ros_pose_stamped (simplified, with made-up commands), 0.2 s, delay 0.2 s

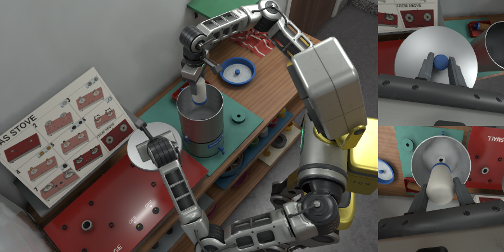R 466 -137 384, 0 0 -100, 18 98 0, 49. L 557 93 358, 44 -51 -75, -76 -65 0, 29. Base. Camera 226 563 1276, 21 -50 -84, -96 -26 -9
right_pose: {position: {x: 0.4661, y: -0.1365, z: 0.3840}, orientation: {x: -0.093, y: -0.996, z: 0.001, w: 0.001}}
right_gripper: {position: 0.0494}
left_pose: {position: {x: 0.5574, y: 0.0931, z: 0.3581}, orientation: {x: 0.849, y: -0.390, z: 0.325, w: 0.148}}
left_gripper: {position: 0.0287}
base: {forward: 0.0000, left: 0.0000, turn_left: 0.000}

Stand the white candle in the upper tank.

right_pose: {position: {x: 0.4665, y: -0.1372, z: 0.3390}, orientation: {x: -0.094, y: -0.996, z: 0.001, w: 0.001}}
right_gripper: {position: 0.0394}
left_pose: {position: {x: 0.5571, y: 0.0931, z: 0.3586}, orientation: {x: 0.848, y: -0.391, z: 0.325, w: 0.148}}
left_gripper: {position: 0.0187}
